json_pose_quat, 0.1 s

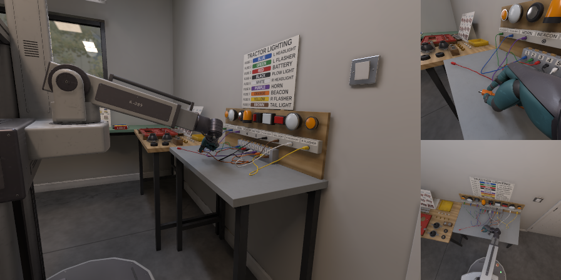R 593 54 836, -23 59 -77, 88 47 9, 0, tips 16 39 121, 16 60 122, 7 32 72, -8 29 65, -17 30 57. Base. Camera 20 -864 1074, 56 81 -17, 83 -56 2
{"arm": {"position": [0.593, 0.054, 0.836], "rotation": [0.262, -0.471, -0.816, -0.209], "gripper": 0.000, "thumb": [0.016, 0.039, 0.121], "index": [0.016, 0.060, 0.122], "middle": [0.007, 0.032, 0.072], "ring": [-0.008, 0.029, 0.065], "little": [-0.017, 0.030, 0.057]}, "base": [0.000, 0.000, 0.000]}

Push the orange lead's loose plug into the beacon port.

{"arm": {"position": [0.612, 0.045, 0.852], "rotation": [0.246, -0.536, -0.773, -0.234], "thumb": [0.018, 0.058, 0.113], "index": [0.018, 0.043, 0.117], "middle": [0.007, 0.032, 0.070], "ring": [-0.008, 0.029, 0.062], "little": [-0.016, 0.030, 0.057]}}
